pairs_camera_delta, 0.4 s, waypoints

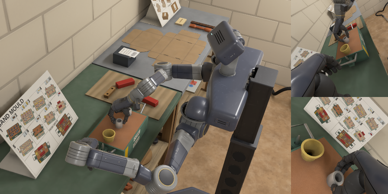R -125 113 1680, -8 79 61, -99 -14 5, 28, tips 15 24 124, 24 67 126, 6 67 125, -10 43 56, -22 41 51. L -204 238 1377, -5 67 74, -8 74 -67, 62, tips 15 -8 125, 21 -85 126, 4 -85 126, -13 -86 122, -28 -87 109. Base. Camera 2109, 7 -79 -61

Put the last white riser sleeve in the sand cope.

R: position x=+0 y=+5 z=+4 rotation rx=+0.0 ry=+0.0 rz=+0.0 grip=-15 thumb thumb_x=+2 thumb_y=+17 thumb_z=-4 index index_x=-1 index_y=-10 index_z=-2 middle middle_x=+0 middle_y=-6 middle_z=-2 ring ring_x=+0 ring_y=+0 ring_z=+0 little little_x=+0 little_y=+0 little_z=+0 | L: position x=+0 y=+0 z=+0 grip=-1 thumb thumb_x=+0 thumb_y=+0 thumb_z=+0 index index_x=+0 index_y=+0 index_z=+0 middle middle_x=+0 middle_y=+0 middle_z=+0 ring ring_x=+0 ring_y=+1 ring_z=+0 little little_x=+0 little_y=+0 little_z=+0 | base forward=+0 left=+0 turn_left=+0.0
